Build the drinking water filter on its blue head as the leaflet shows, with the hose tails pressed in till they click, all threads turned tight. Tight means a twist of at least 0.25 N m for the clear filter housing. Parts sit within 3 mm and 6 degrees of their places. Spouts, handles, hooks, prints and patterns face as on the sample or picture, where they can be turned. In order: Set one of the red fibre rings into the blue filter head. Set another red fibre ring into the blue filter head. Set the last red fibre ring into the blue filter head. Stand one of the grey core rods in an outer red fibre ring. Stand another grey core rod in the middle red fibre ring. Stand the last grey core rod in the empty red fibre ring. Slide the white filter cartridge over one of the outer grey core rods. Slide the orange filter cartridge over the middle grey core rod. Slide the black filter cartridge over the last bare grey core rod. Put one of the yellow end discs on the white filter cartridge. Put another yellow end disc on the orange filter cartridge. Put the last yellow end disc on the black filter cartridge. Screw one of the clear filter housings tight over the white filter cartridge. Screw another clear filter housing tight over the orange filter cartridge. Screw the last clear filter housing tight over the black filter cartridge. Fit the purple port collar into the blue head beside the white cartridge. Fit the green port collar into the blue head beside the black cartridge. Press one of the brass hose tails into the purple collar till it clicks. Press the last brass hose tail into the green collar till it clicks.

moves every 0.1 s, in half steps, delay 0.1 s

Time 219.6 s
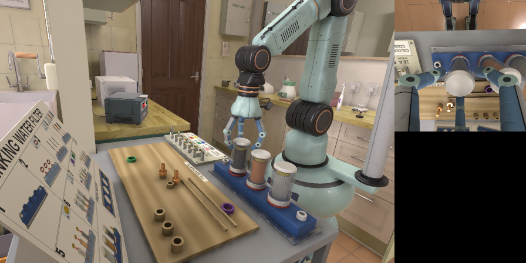C518 R542564409500600501507501400062t500461646i534519647m466520647e607454442

R500500500500386498500
R500500500500386498500
R500500500500384500500t500504500i496497500m504498500
R500500500500384500500
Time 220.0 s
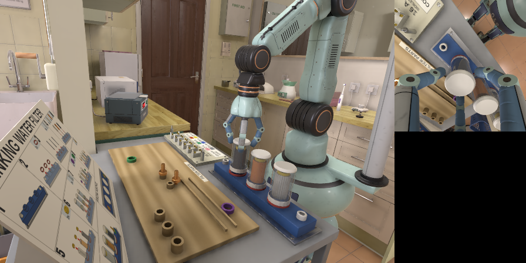C518 R542564409500600501580501440062t500461646i534519647m466520647e607454442

R500500500500390498500t500504500i496498500m504498500
R500500500500420498500t500504500i495498500m504497500
R500500500500450500500t500504500i500501500m504497500
R500500500500476500500t500504500i501500500m504498500
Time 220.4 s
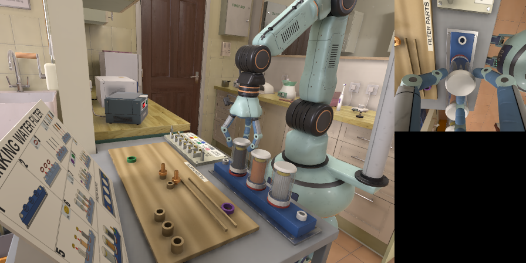C518 R542564409500600501599500512053t500465646i530518647m470517647e607454442

Rt500501500i498497499m501500500
Rt500509497i486490495m512494495
Rt500518494i475484489m523487490
R500500500500508500500t500524490i469481484m530483484
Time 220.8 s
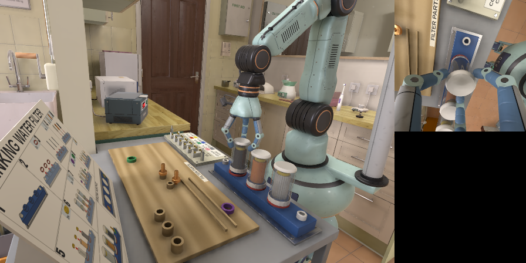C518 R542564409500600501597500523050t500467646i529518647m472516647e607454443

R500498500500548500500i470482484m529484485
R500498500500590502500
R500500500500612502500
R500498500500614502500
